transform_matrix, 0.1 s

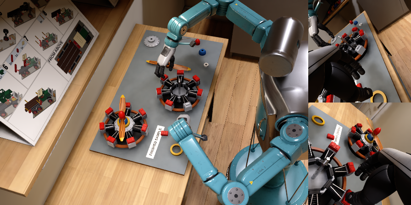R 564 -192 153, 0 0 -100, 66 76 0, 40, tips 15 19 125, 21 74 125, 4 74 126. L 483 142 158, -1 0 -100, 1 100 0, 32, tips 15 -23 125, 21 -70 126, 4 -70 126. Base. Camera 491 908 1427, 8 -59 -81, -100 -3 -7
right matrix: -0.755 0.655 -0.003 0.564 0.655 0.755 0.000 -0.192 0.002 -0.002 -1.000 0.153; gripper: 0.040; thumb: 0.015 0.019 0.125; index: 0.021 0.074 0.125; middle: 0.004 0.074 0.126
left matrix: -1.000 0.005 -0.013 0.483 0.005 1.000 0.002 0.142 0.013 0.002 -1.000 0.158; gripper: 0.032; thumb: 0.015 -0.023 0.125; index: 0.021 -0.070 0.126; middle: 0.004 -0.070 0.126
base: 0.000 0.000 0.000

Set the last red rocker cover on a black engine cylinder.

right matrix: -0.756 0.655 -0.004 0.525 0.655 0.756 0.002 -0.195 0.004 -0.002 -1.000 0.189; gripper: 0.039; thumb: 0.015 0.019 0.124
left matrix: -0.999 0.050 0.000 0.521 0.050 0.999 0.000 0.106 0.000 0.000 -1.000 0.124
